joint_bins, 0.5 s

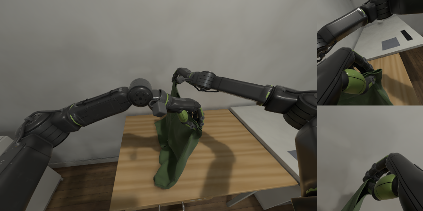R joints 100 45 -99 88 -143 29 -107, 694 -169 1164, 55 27 -79, 80 11 59, 0, tips 15 45 122, 23 54 125, 4 54 124, -12 49 122, -28 51 109. L joints 84 16 -71 105 93 -48 15, 353 -165 1157, -22 -41 -89, -25 90 -35, 0, tips 16 -47 121, 20 -60 126, 4 -57 124, -12 -53 122, -28 -55 110. Torso joints 468. Base. Head -6 38. Camera 111 -11 1450, 79 -8 -61, -11 -99 0

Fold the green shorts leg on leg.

148 104 135 124 136 156 127 0 128 128 128 128 128 128 128 128 128 128 128 128 128 128 128 140 154 155 142 148 116 131 0 128 128 128 128 128 128 128 128 128 128 128 128 128 128 128 128 128 128 128 128 128
